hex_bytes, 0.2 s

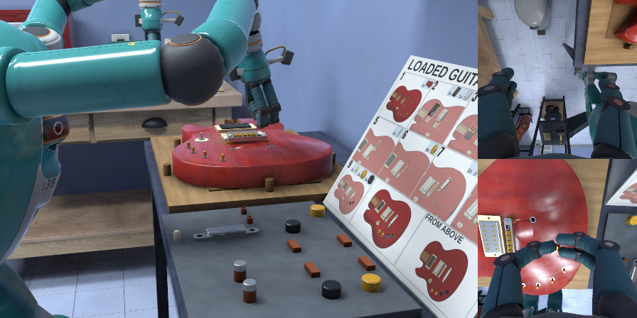R 49 245 1040, 22 97 5, 30 -2 -95, 1, tips 0 -10 130, 12 6 130, -12 9 131. L -224 183 1459, 0 100 0, 13 0 -99, 126, tips 0 75 145, 12 -74 147, -12 -74 147. Base. Camera 1209, 0 29 96, 100 0 0

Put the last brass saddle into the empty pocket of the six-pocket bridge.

8A95DF84C8317F9745FFA800800800800800800800800800800800800800800800000800800800800800800800800800800800800
